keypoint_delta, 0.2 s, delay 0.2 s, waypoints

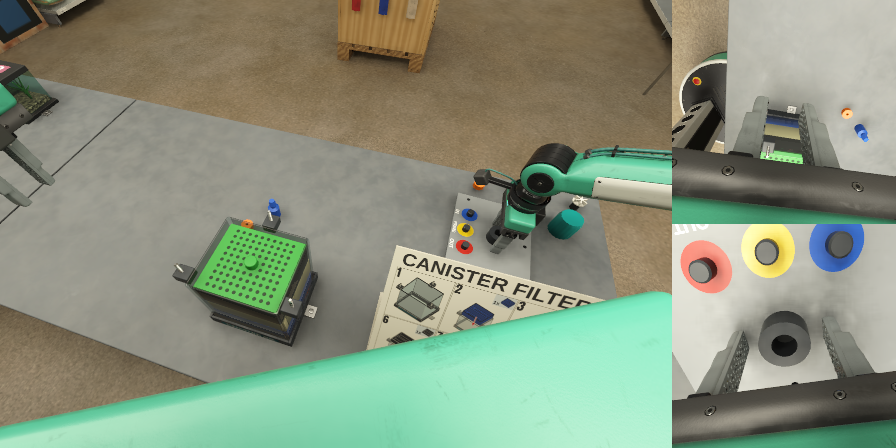R 367 606 380, 0 100 -1, 34 1 94, 66. L -404 316 274, 0 100 -1, 30 1 95, 28. Base. Camera 633, 0 83 56, 100 0 0

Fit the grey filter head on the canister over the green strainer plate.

R500500500512500534488499466 L500500500500500500500500500 B500500500
